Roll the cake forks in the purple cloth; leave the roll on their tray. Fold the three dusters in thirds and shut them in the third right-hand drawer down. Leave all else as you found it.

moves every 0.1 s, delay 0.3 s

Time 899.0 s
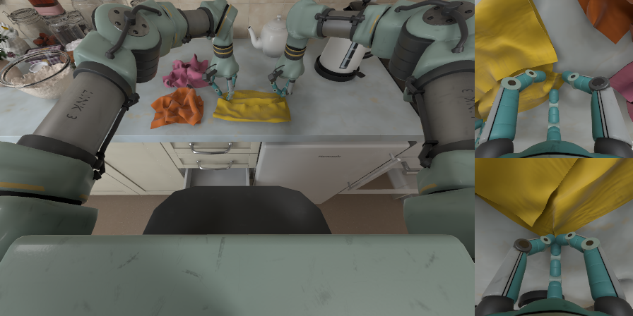C560 R546609384500600505477495597001t500495645i508507642m495507646e582534322 L492610385499600500401499511031t500524647i520489647m480488647e457537325 E500560

hold
hold
hold
hold
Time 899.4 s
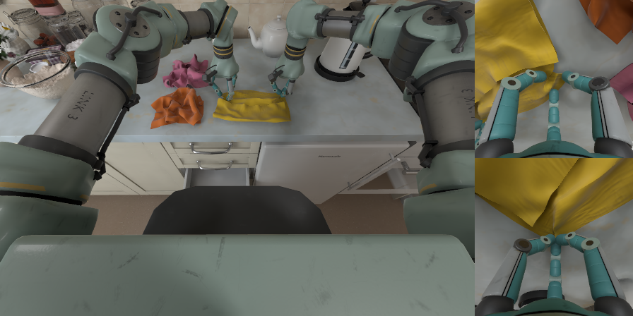C560 R546609384500600505477495597001t500495645i508507642m495507646e582534323 L492610386500600500401500511030t500523647i520489646m480488646e457537326 E500560

Li501499501
Li501498501m499500500
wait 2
Lt500495500i496502500m504502500
hold
Lt500495500
Lt500495500i497502500m504502500
Lt500495500i497502501
Lt500495500m503502501
Lt500496501i497501501m503502501
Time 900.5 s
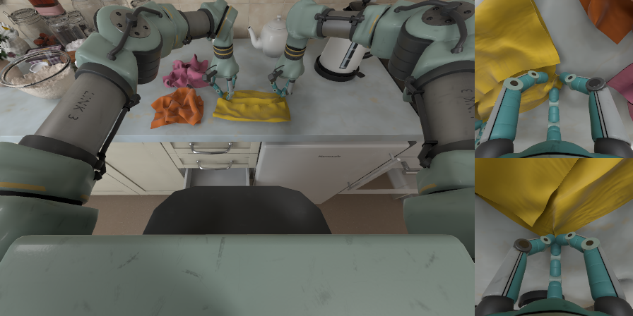C560 R546609384500600505477495597001t500495645i508507642m495507646e582534323 L492610386500600500401500511021t500518646i516491646m484490646e457537325 E500560

Lt500496500i496502500m504502500
Lt500495500i496502500m504502500
L498502497t500494500i496502500m504503500
Lt500494500i496502500m504503500
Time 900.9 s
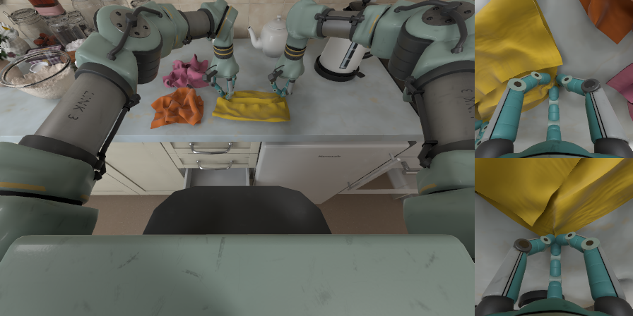C560 R546609384500600505477495597001t500495645i508507642m495507646e582534323 L492610386500600500401500511011t500512647i512493646m488493647e457537326 E500560

Lt500499499i495503500m505503500
Li499501499m506504499
Lt500489495i490506494m510506494
L499502498t500476486i475514481m525514480
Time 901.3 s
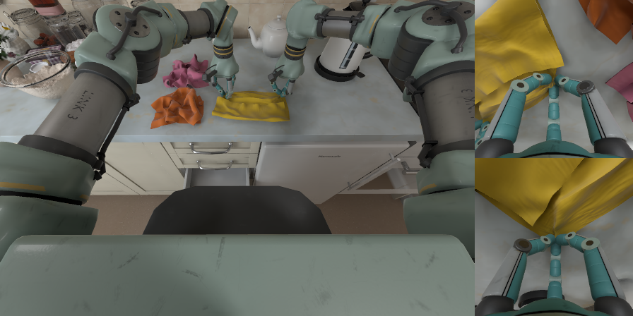C560 R546609384500600505477495597001t500495645i508507642m495507646e582534323 L492610386499600500401499511006t500509648i510494648m490494648e457537326 E500560

Lt500466476i464521466m535520465
L499502497t500465473i462523461m538523460
Lm537523461
hold
